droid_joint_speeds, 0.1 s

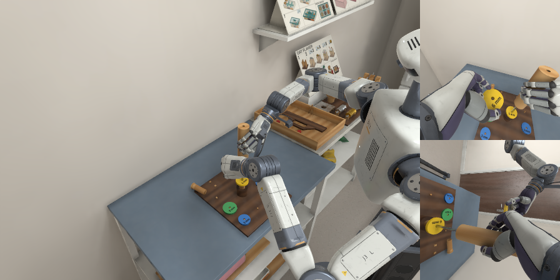R joints 62 64 -66 126 67 -40 -46, 523 -145 288, 72 5 -69, -7 100 0, 38, tips 15 19 124, 21 72 126, 4 72 125, -12 68 122, -28 68 109. L joints 51 32 -46 115 52 -68 71, 543 -3 321, -7 -67 -74, -100 10 0, 34, tips 16 -12 124, 15 -79 125, 6 -44 66, -10 -42 59, -22 -40 54. Torso joints 858. Base. Camera 480 733 1009, 16 -77 -61, -99 -16 -5

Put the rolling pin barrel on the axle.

[-0.40, -0.05, -0.15, -0.14, -0.44, 0.35, -0.01, 0.76, 0.000, 0.000, 0.000, 0.000, 0.000, 0.000, 0.000, 0.000, 0.000, 0.000, 0.000, 0.000, 0.000, 0.000, 0.000, 0.00, 0.00, 0.00, 0.00, 0.00, 0.00, 0.00, 0.80, 0.000, 0.000, 0.000, 0.000, 0.000, 0.000, 0.000, 0.000, 0.000, 0.000, 0.000, 0.000, 0.000, 0.000, 0.000, 0.000, 0.000, 0.000, 0.00]
